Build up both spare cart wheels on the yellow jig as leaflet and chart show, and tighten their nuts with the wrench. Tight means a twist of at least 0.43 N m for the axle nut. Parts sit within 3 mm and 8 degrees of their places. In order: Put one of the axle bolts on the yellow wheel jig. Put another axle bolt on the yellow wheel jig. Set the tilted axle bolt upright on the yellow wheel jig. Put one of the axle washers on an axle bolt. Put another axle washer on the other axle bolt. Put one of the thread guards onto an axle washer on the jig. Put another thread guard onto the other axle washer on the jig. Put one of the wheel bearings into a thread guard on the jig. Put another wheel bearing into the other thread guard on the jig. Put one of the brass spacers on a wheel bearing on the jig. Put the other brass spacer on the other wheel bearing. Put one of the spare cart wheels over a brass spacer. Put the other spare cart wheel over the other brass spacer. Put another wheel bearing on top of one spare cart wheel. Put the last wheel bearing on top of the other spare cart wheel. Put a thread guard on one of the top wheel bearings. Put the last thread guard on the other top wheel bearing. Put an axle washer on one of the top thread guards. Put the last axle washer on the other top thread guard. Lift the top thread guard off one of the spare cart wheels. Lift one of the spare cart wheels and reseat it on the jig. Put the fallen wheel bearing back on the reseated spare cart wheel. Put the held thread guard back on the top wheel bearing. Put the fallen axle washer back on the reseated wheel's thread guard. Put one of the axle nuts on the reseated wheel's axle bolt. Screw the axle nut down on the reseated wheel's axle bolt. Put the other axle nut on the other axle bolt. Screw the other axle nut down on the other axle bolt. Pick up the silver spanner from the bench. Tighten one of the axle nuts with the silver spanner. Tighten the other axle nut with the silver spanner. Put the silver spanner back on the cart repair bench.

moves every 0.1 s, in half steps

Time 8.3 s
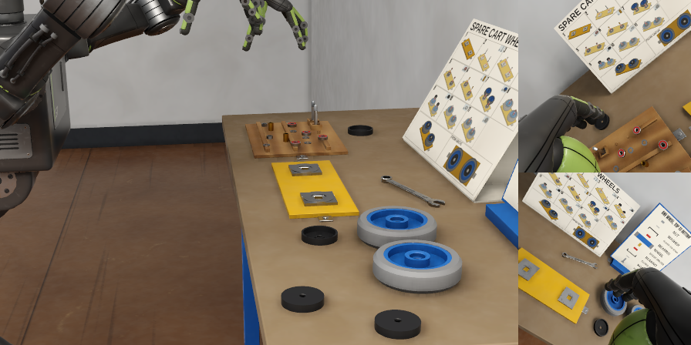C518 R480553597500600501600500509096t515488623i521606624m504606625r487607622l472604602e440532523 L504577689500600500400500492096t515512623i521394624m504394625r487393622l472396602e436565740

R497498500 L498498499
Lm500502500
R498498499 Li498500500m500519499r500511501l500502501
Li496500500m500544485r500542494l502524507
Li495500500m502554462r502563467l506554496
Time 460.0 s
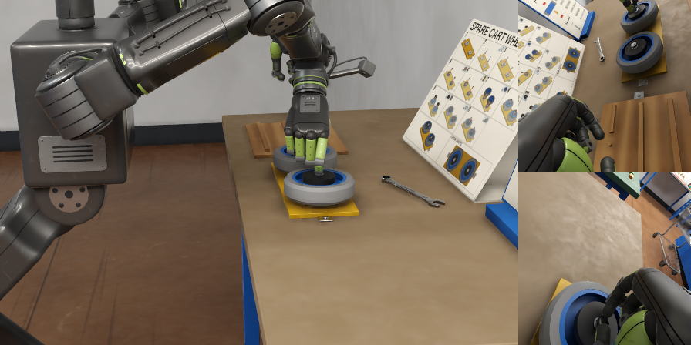C518 R521618600501600500490501400002t518534605i519558608m507545563r490542556l478542551e499539562 L512601707499600499443500582012t517472606i517434608m506456574r491460566l479461559e428564740

R497500498500494503500t501504499r500501499
R497500498500486503500t500502500i500497499r500501500
R497500498502468501500t500499500i500501500r500499500
R497500498502450501500t500497500i500503500r500499500e492484491
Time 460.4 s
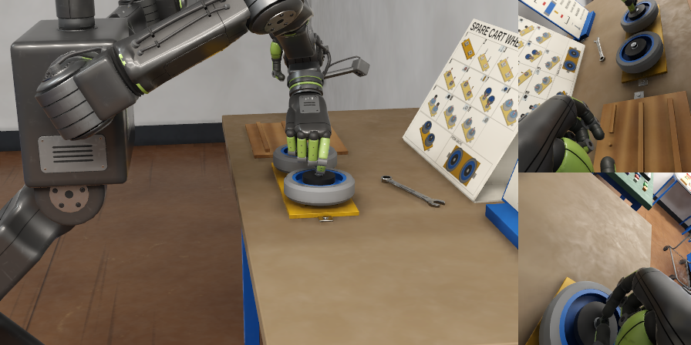C518 R521618600501600501508501400003t518534605i519559608m507545563r490542556l478542551e499538561 L512601707499600499443500582012t517472606i517434608m506456574r491460566l479461559e428564740

R498500496502424501500t500496500i500504500
R498498496500402500500
R498496496500392500500t500500501m500499503r500499502l500499501e503502432
R500496497500392500500m500499506r500499504l500499504e511526408
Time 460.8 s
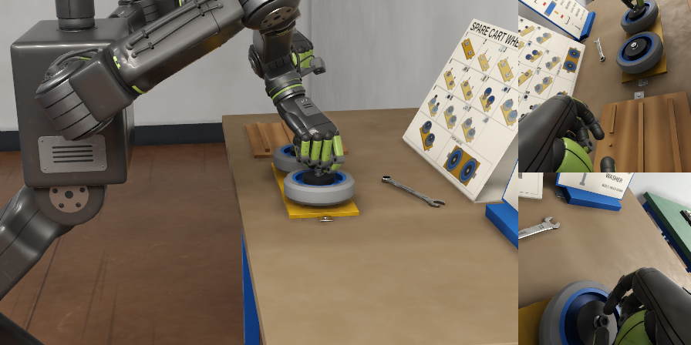C518 R521618599500600501573501431007t518531606i519562608m507544565r490541557l478541552e498535551 L512601707500600499443500582012t517472606i517434608m506456574r491460566l479461559e428564740

R501498498501394498500i499501500m500500506l500499503
R501498498501392498500m500500506r500500506l501499505
R501496498501392498500t499500500m499500505l501499504
R501498498500394500500r500500504l501499504e473516400
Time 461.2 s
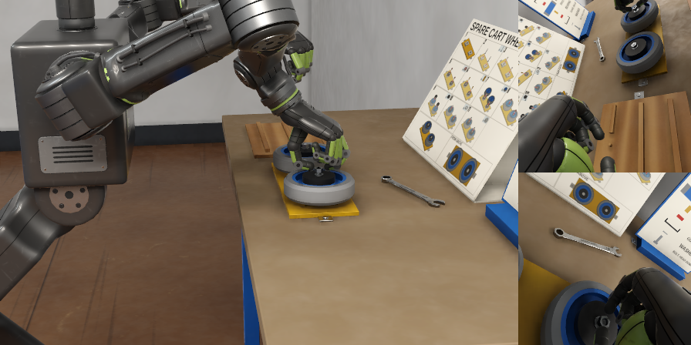C518 R521618599500600501600500506007t518531606i518563608m506544573r490540564l479539558e496539529 L512601707499600499443500582012t517472606i517434608m506456574r491460566l479461559e428564740

R501498498498398499500m500500502l500500502
R501498498501402498500t500499500r500500502l500500501e469518424
R501500498503416500500m500500501
R503496500503430500500
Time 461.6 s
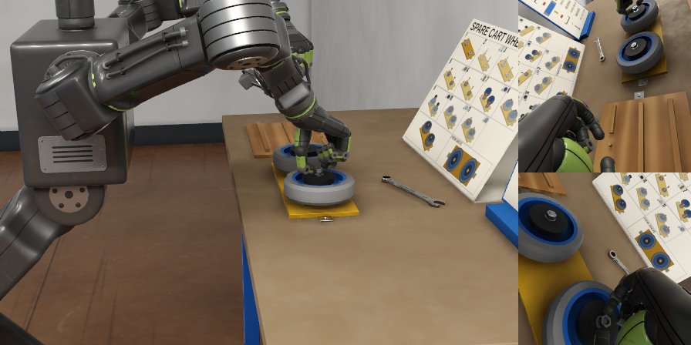C518 R522618600500600500573499568008t517531606i518563608m506543574r490540566l478539559e490543513 L512601707499600499443500582012t517472606i517434608m506456574r491460566l479461559e428564740

R501498498500438500500
R501498498500440500500
R501498498500442500500e507548480
R501498498501440498500e514578478
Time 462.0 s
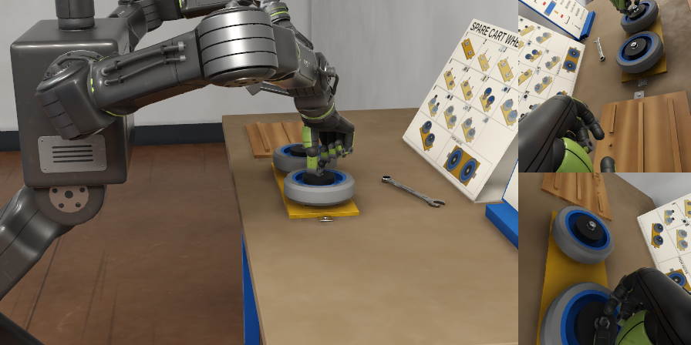C518 R522617600500600500536500593008t517531606i518563608m506543574r490540566l478539559e490548509 L512601707499600499443500582012t517472606i517434608m506456574r491460566l479461559e428564740

R500500497501438498500e518588486
R498498499500430500500e525590504
R497498500498416499500e532592524
R497500500500402500500
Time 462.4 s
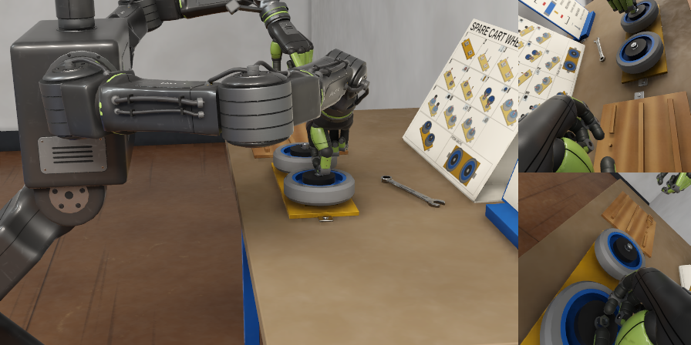C518 R522617600500600500480500598008t517531606i518563608m506543574r490540566l478539559e495567509 L512601707499600500443500582012t517472606i517434608m506456574r491460566l479461559e428564740

R497500500500394500500
R496498499501392498500
R496498499501390498500
R496498499498390499500e534490598 Le500500500
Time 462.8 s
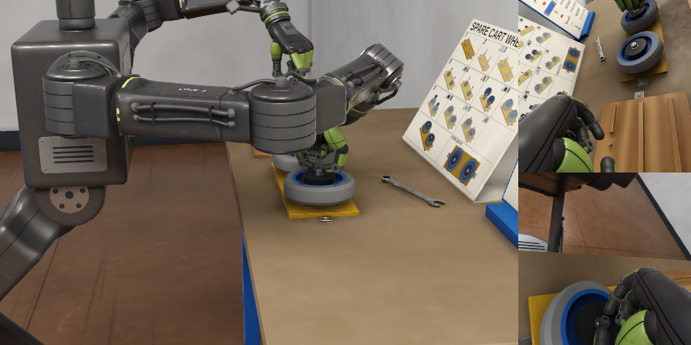C518 R522618601500600502415499552008t517531606i518563608m506543574r490540566l478539559e503574525 L512601707499600499443500582012t517472606i517434608m506456574r491460566l479461559e427564740

R496498499498390499500
R497498498500390497500e519474592
R495500496500390497500e509442584
R496496495497400498500e500430573
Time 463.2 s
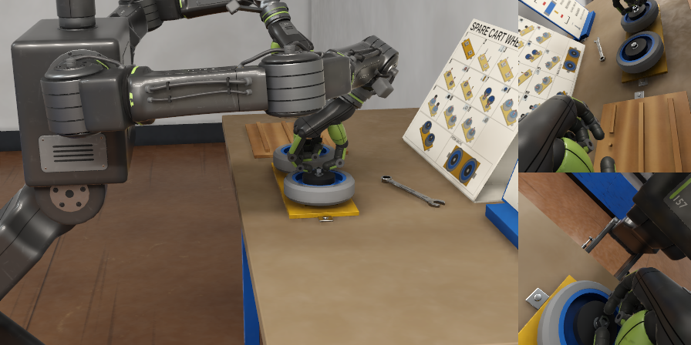C518 R521618601500600502404501473008t517531606i518563608m506543574r490540566l478539559e507567545 L512602707499600499443500582012t517472606i517434608m506456574r491460566l479461559e427564740

R498496493497422498500
R501496496498448499500
R500500497500474500500e500494517
hold
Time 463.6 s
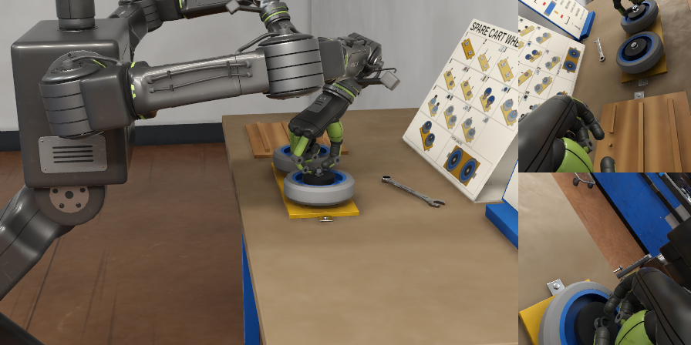C518 R521618600500600501418500443008t517531606i518563608m506543574r490540566l478539559e507562552 L512601707499600499443500582012t517472606i517434608m506456574r491460566l479461559e428564740

hold
hold
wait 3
R498500499
hold
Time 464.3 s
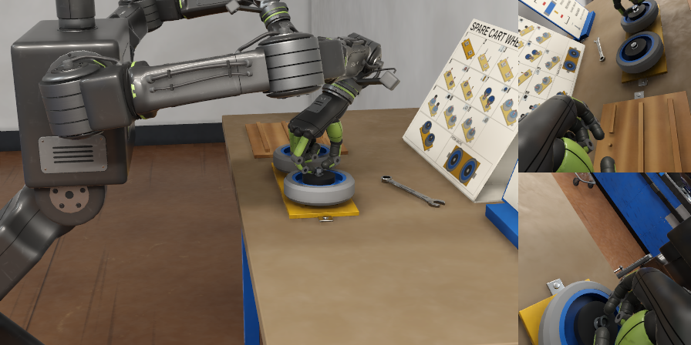C518 R521618600500600501417501444008t517531606i518563608m506543574r490540566l478539559e507562552 L512601707499600499443500582012t517472606i517434608m506456574r491460566l479461559e428564740

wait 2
Rt500505500i500495500
hold
R498498499500506500500i500495500
R498498499500514500500t500497500i500495500
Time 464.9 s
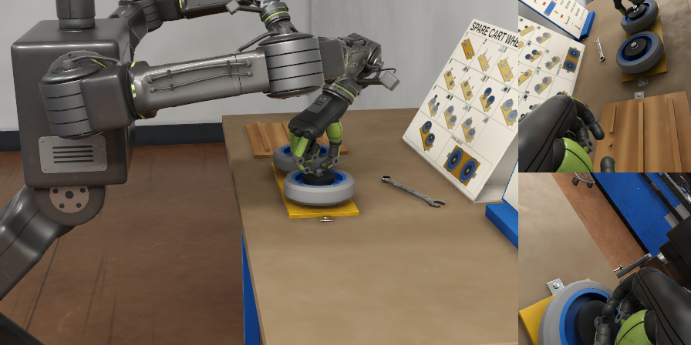C518 R521618601500600501416500445002t517534607i518560608m506543574r490540566l478539559e507562552 L512601707499600499443500582012t517472606i517434608m506456574r491460566l479461559e428564740

R500498497500530500500t500499499i500498499
R500498497501550498500t501502498i501497497m500500498r500500498l501500499
R500498497501576498500t501506497i501495496m500500497r500500497l501500497e499500459
R500498497500598500500t501505498i501495497m500500497r500500497
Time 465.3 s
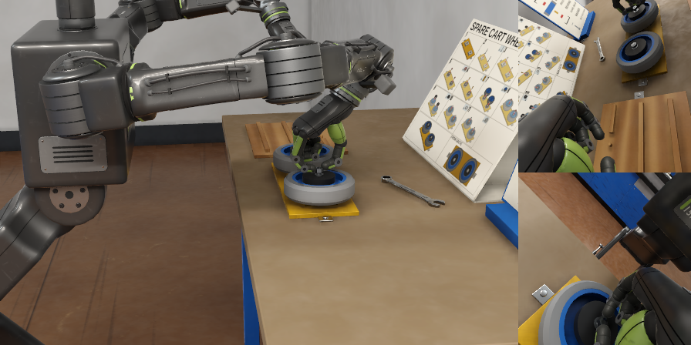C518 R521618601501600501402501479002t517534606i518558607m506544572r490540564l479539558e507563546 L512601707499600499443500582012t517472606i517434608m506456574r491460566l479461559e428564740

R501498498502608501500t501505498i501494497m500500497r500500497l501500497e487498420
R501498498502608501500m500500497r500500497
R501498496500610500500t500505498m500500497r500500497l500500498
R500498497501610498500i501493497m500500497r500500497l500500498e465484406
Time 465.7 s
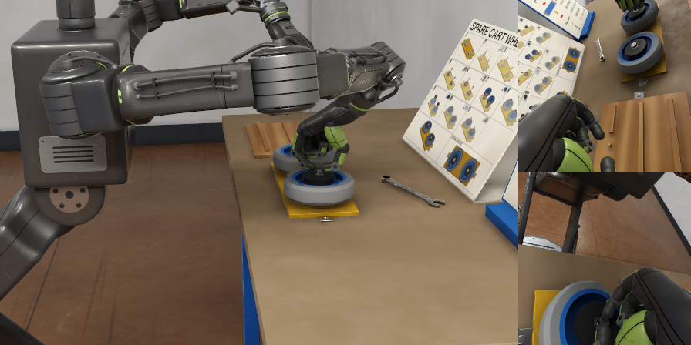C518 R522618601500600500418500558002t518534606i518558608m506544568r490540561l479539555e503563528 L512601707499600499443500582012t517472606i517434608m506456574r491460566l479461559e427564740

R500498497501608498500
R501498496503608500500m500500497r500501497l500501498e455464423
R501498496503600500500
R498498496501592498500e461440465
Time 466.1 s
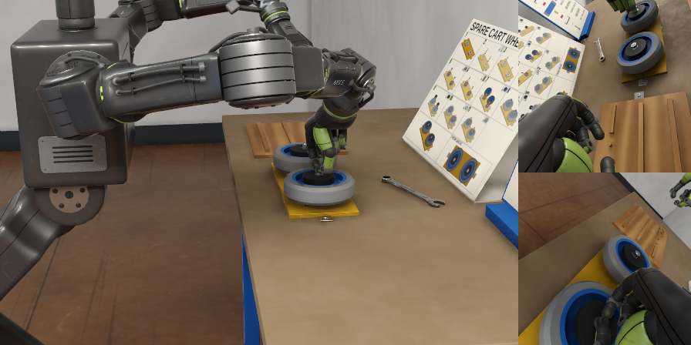C518 R522618600500600500484500599002t518534606i518558608m506544565r490541558l479540552e494555512 L512601707499600499443500582012t517472606i517434608m506456574r491460566l479461559e427564740

R497498498501578498500m500501498r499501499l500501499e468426493
R497498498503562500500
R497498498502550501500
R497498500500548500500r500501499l500501499e477402558
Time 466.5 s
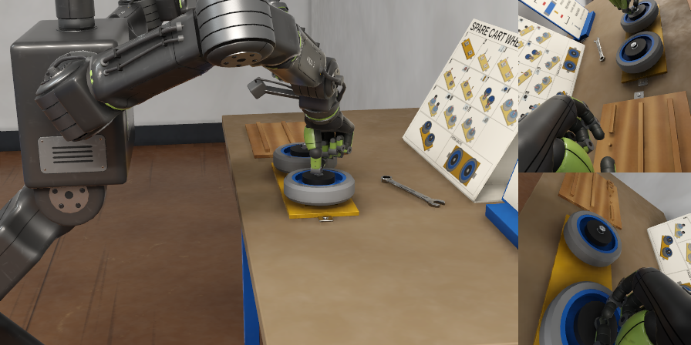C518 R522618600501600501533499594002t517534606i518558608m506545563r490542557l478541552e488540513 L512601707499600499443500582012t517472606i517434608m506456574r491460566l479461559e428564740

R497498500500546500500e467380593
R495498496500540500500e471412578
R496498495499534502500e485464536
R498500496500532503500
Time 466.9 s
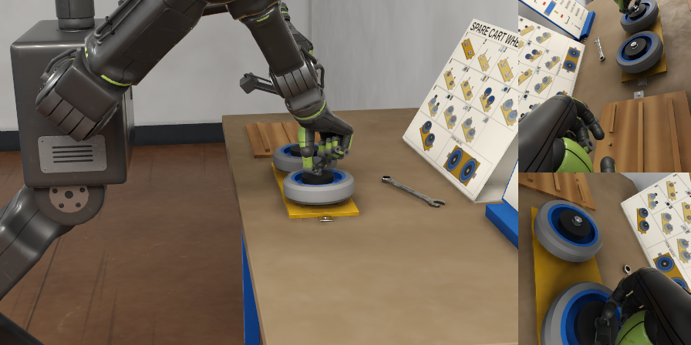C518 R522618600500600500560500580002t517534606i518558608m506545563r490542556l478542551e483522527 L512601707499600499443500582012t517472606i517434608m506456574r491460566l479461559e428564740

R500500497500532500500e512522481
R498498499501530498500
R498498499501530498500e517534478
R498498499500532500500e519532484
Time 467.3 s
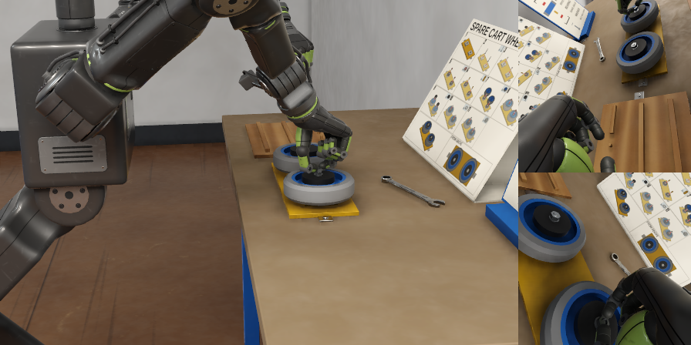C518 R522618600501600501576499565002t517534606i518558608m506545563r490542556l478542551e486527523 L512601707499600500443500582012t517472606i517434608m506456574r491460566l479461559e428564740

R498498499500548500500
R497500498500576500500
R497500498500596500500e531510561
R496500499500606500500
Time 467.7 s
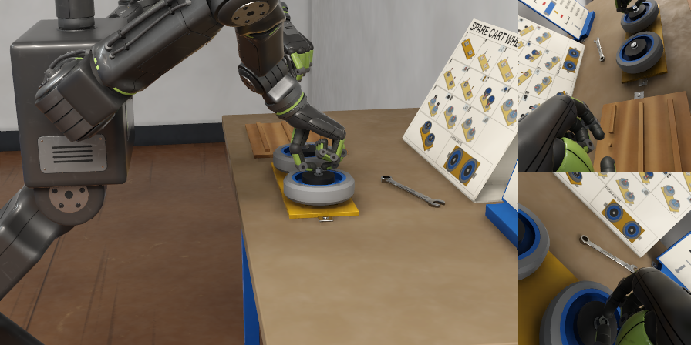C518 R522618599500600501598499518002t517534606i518558608m506545563r490542556l478542551e491530529 L512601707499600499443500582012t517472606i517434608m506456574r491460566l479461559e428564740

R496500499500608500500e524496601
R496500499500608500500e527512593
R496500499500610500500e539550567
R495502496500610503500
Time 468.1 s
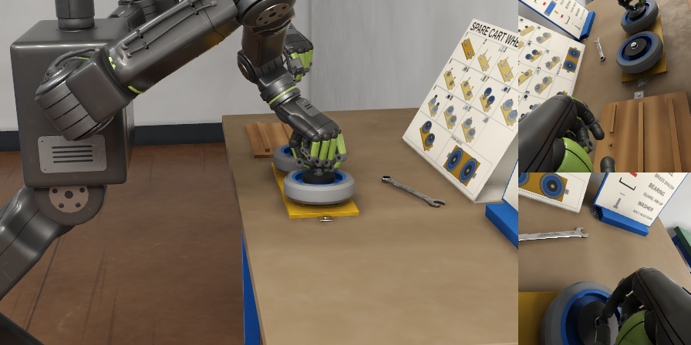C518 R521618600501600501580499440002t517534606i518558608m506545563r490542556l478542551e498535546 L512601707500600499443500582012t517472606i517434608m506456574r491460566l479461559e428564740

R495502496500610503500e518530566
R494502501499610502500e509518564
R496500502499600502500
R497502500500578503500e502510534
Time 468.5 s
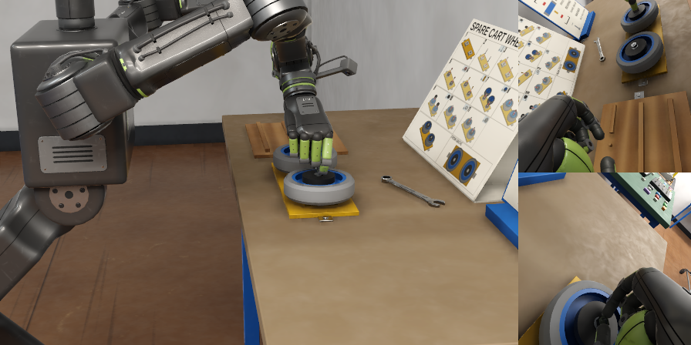C518 R521618600501600500513500401002t517534606i518558608m506545563r490542556l478542551e500541558 L512601707500600499443500582012t517472606i517434608m506456574r491460566l479461559e428564740

R498500499502550501500e490486533
R498500499502522501500
R497500500502506501500
R498500499
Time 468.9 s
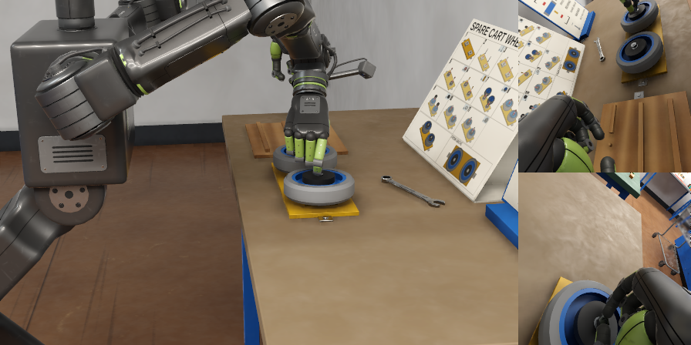C518 R520618600500600501490501400002t517534606i518558608m506545563r490542556l478542551e499539562 L512601707499600499443500582012t517472606i517434608m506456574r491460566l479461559e428564740

hold
R498500499500498500500t500502499i501496498
R498500499500492500500t500501500i500499500
R498500499500478500500t500498500i500502500
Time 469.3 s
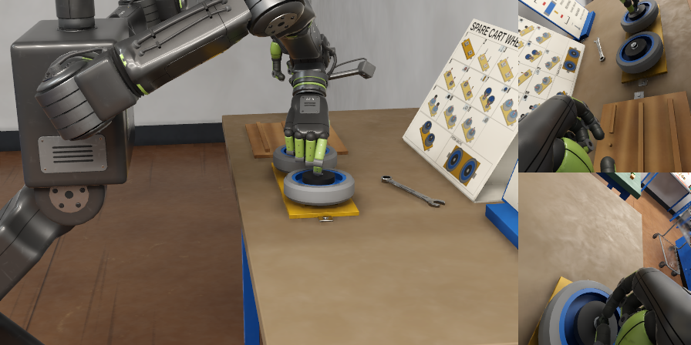C518 R521618600500600501493501400002t517534606i518558608m506545563r490542556l478542551e499539562 L512601707499600499443500582012t517472606i517434608m506456574r491460566l479461559e428564740

R500500497500460500500t500496500i500504500
R500498497500438500500e490478487
R500498497501414498500t500499500i499503500m500500501
R498498496501398498500m500499505r500498503l500499501e498490446
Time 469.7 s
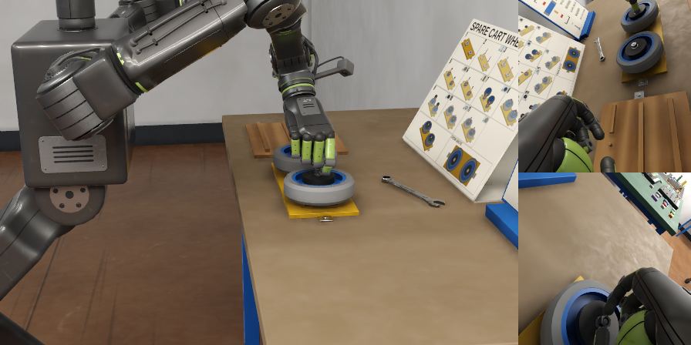C518 R521618600500600501538500407008t517531606i518562608m506545563r490542556l478542551e497535558 L512601707499600499443500582012t517472606i517434608m506456574r491460566l479461559e428564740

R498498496500394500500t500500501m500498507r500498506l501498505e510516417
R502498497500394500500m500499507r500499505l500498504
R504498498501392498500m500500506r500500503l501499505
R501496498501392498500r500500502l501499504
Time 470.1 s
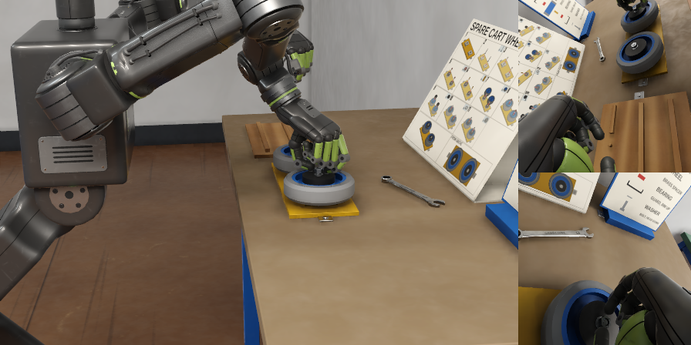C518 R521618599500600501593500464007t517531607i518563608m506543572r490541561l478540556e498537539 L512601707499600499443500582012t517472606i517434608m506456574r491460566l479461559e428564740

R500496497500392500500i500500499r500500502l501499504
R501496498500394500500r500500502l500500502e472520401
R501498498501400498500r500500502l500500501
R501500498501408498500m500500501r500500502
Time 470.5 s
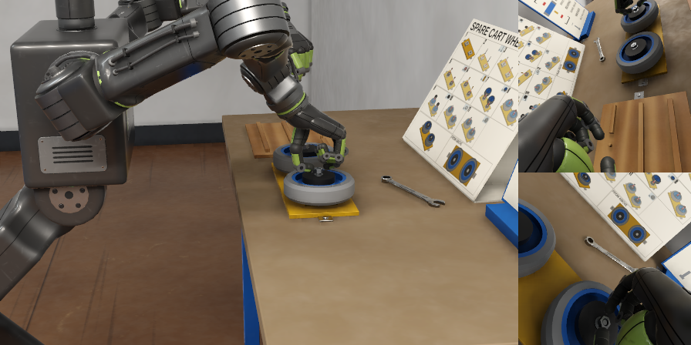C518 R522618600500600500591500541008t517531607i518563608m506543573r490540564l479539559e492541518 L512601707499600499443500582012t517472606i517434608m506456574r491460566l479461559e428564740

R501500498500422500500r500500502e480508457
R501498498500436500500
R500498500502442501500
R501498498502442501500e500528480
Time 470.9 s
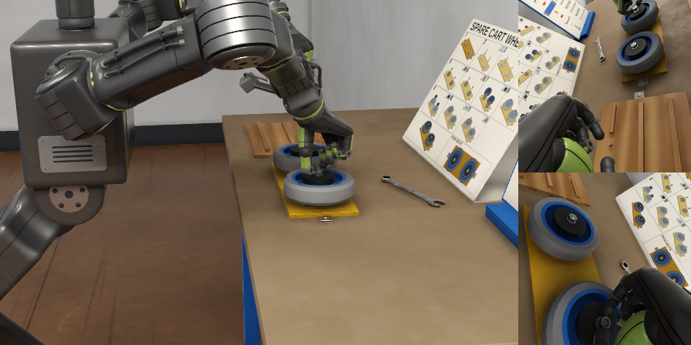C518 R522618600500600500558500582008t517531607i518563608m506543574r490540566l479539559e489543511 L512601707499600499443500582012t517472606i517434608m506456574r491460566l479461559e428564740

R501498498501440498500e510560477
R501498498501438498500e516580479
R500498497501438498500e520592490
R498498499500426500500e525596504
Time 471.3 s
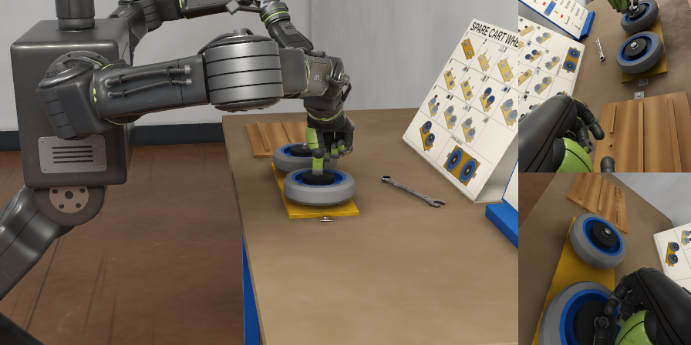C518 R522618600500600501516499599008t517531607i518564608m506543574r490540566l479539559e492558507 L512601707499600499443500582012t517472606i517434608m506456574r491460566l479461559e428564740

R497500500498410499500e534592531
R497500500500400500500
R496498499500394500500
R494498501501392498500
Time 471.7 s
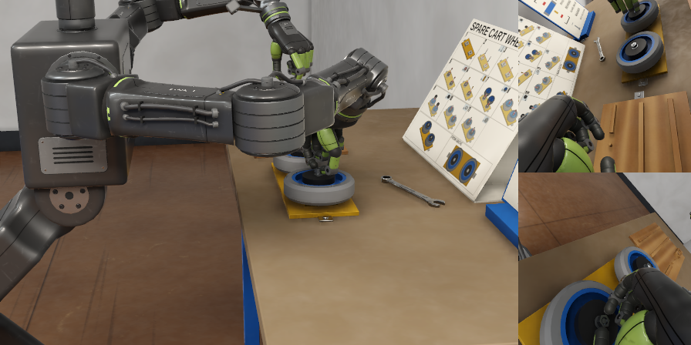C518 R522618601500600501447499584008t517531607i518564608m506543574r490540566l479539559e500573518 L512601707499600499443500582012t517472606i517434608m506456574r491460566l479461559e428564740

R494498501501390498500e538498596 Le500498500
R497498498498390499500e531482598
R497498498498390496500
R495500496500390497500e517468593
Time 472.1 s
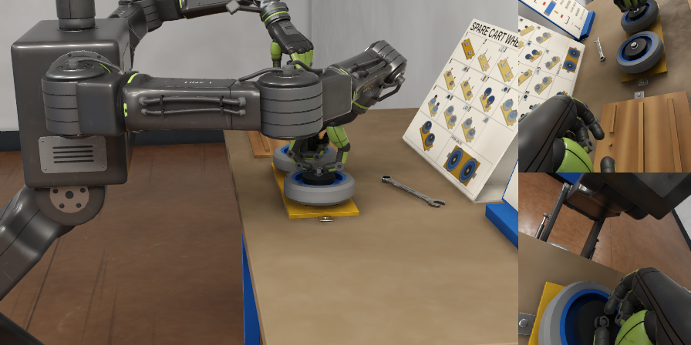C518 R521618601500600502401500517008t517531607i518564608m506543574r490540566l479539559e506572538 L512601707499600499443500582012t517472606i517434608m506456574r491460566l479461559e427564740

R498498496498392499500e506442582
R498496496497406498500e499442567
R498498496498428499500e498466546
R498498496500456500500
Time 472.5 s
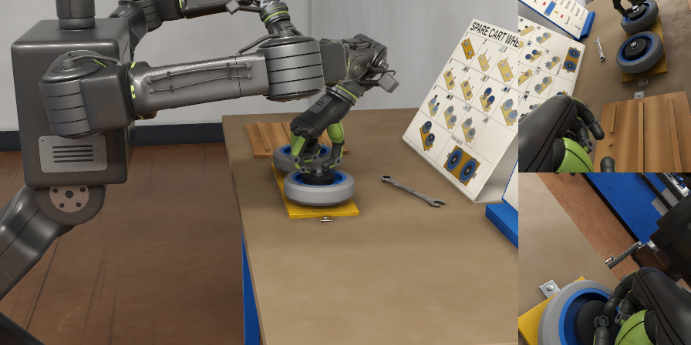C518 R521618601500600501413500451008t517531607i518564608m506543574r490540566l479539559e507562551 L512601707499600499443500582012t517472606i517434608m506456574r491460566l479461559e427564740

R498498496500480500500
hold
hold
Rt500501500i500499500
Rt500505500i500495500
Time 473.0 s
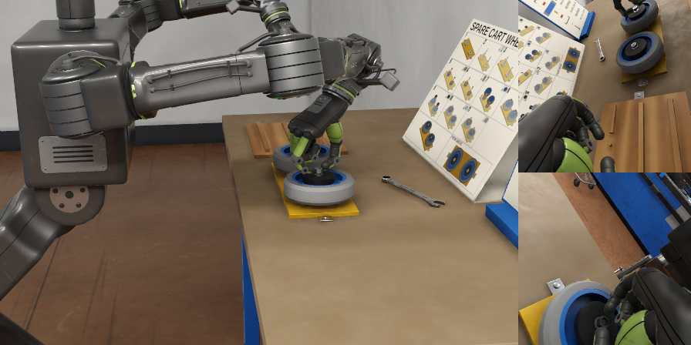C518 R521618601500600501418500443007t517531607i518563608m506543574r490540566l479539559e507562552 L512601707499600499443500582012t517472606i517434608m506456574r491460566l479461559e428564740

R500498497501502498500
R500498497501508498500i501495500
R498498499500514500500t500497500i501495500
R498500499500530500500t500499499i500499499
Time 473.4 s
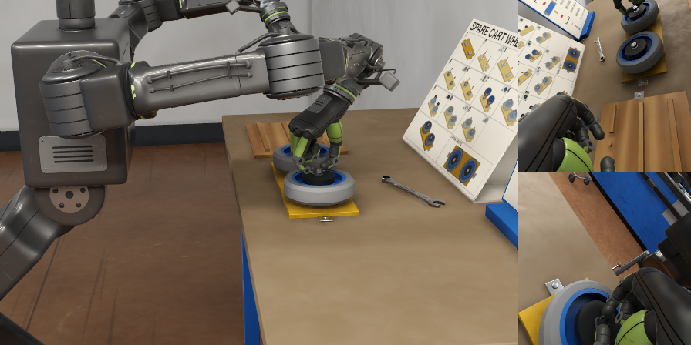C518 R521618601500600501415501448002t517533607i519558608m506543574r490540566l479539559e507562552 L512601707499600499443500582012t517472606i517434608m506456574r491460566l479461559e428564740

R498500499500550500500t501502498i500498498m500501498r500500498l500500498e500504480
R500498497500576500500t501506496i500496497m500500497r500500497l501500497
R501498498500598500500t501505497i501496498m500500497r500500497e493498437
R502498497500608500500t501506498i501494498m500500497r500500497l501501497
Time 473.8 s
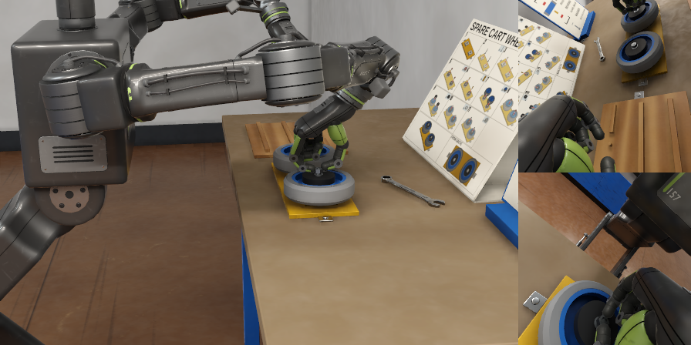C518 R521618601500600501400500499002t518534605i518558607m506543572r490540563l479539557e507563543 L512601707499600499443500582012t517472606i517434608m506456574r491460566l479461559e428564740

R502498497501610498500m500500497r500500497e482496411
R500498497503608500500i501494497m500500497r500500497l500500498
R501500496502610501500m500500497r500500497l500500498e465486406
R501500496500608500500
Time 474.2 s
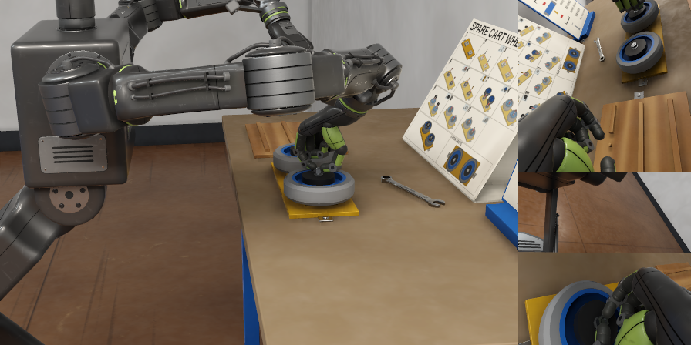C518 R522618601500600500432500573001t518534606i518558608m507544568r490540560l479540554e501561523 L512601707499600499443500582012t517472606i517434608m506456574r491460566l479461559e427564740

R500498497501608498500m500500497r500501497l500501498e455464423
R498498496501600498500
R498498496503590500500t500505498m500500497e461436468
R497498498503578500500m500501498r500501499l500501499
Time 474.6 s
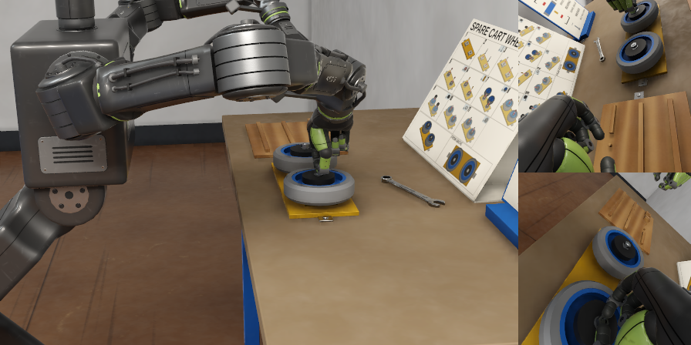C518 R522618600500600500500500600001t518534606i518558608m507544564r490541557l479541552e492551511 L512601707499600499443500582012t517472606i517434608m506456574r491460566l479461559e428564740

R497498498501562498500
R496498499500550500500
R496500499500546500500m500501499r499501499e476408555
R498500499500546500500
